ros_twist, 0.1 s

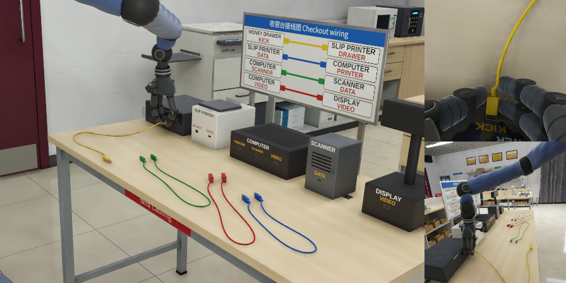R 736 -409 854, 7 1 -100, 2 100 1, 11, tips 0 -20 177, 15 12 179, -15 14 179. Base. Camera -625 -1896 1426, 70 64 -31, 68 -73 4

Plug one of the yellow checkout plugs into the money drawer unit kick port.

twist: {linear: {x: 0.000, y: 0.000, z: 0.000}, angular: {x: 0.00, y: 0.00, z: 0.00}}
gripper: {position: 0.000}
thumb: {thumb_x: 0.000, thumb_y: 0.000, thumb_z: 0.000}
index: {index_x: 0.000, index_y: -0.016, index_z: 0.000}
middle: {middle_x: 0.000, middle_y: 0.000, middle_z: 0.000}
cmd_vel: {linear: {x: 0.000, y: 0.000}, angular: {z: 0.00}}
